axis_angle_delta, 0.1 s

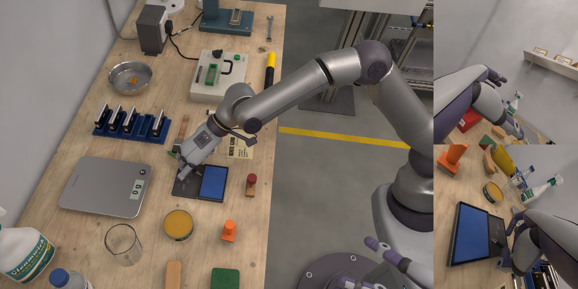R 663 -317 29, 23 -21 -95, 81 58 7, 8, tips 17 30 113, 25 73 114, 6 36 98, -11 31 88. L 436 87 318, 67 -72 -20, -72 -56 -40, 106, tips 17 12 136, 28 -115 137, 5 -116 138, -18 -116 134. Camera 680 214 847, -10 -59 -80, -99 16 0

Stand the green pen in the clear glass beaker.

right position: 0.0 0.0 -1.5; rotation: -0.55 -0.55 0.64 0.1; gripper: 0.8; thumb: -0.1 0.0 0.0; index: -0.1 0.0 0.0; middle: 0.0 0.0 0.0; ring: 0.0 0.0 0.0
left position: 0.0 0.0 0.0; middle: 0.0 0.0 0.0
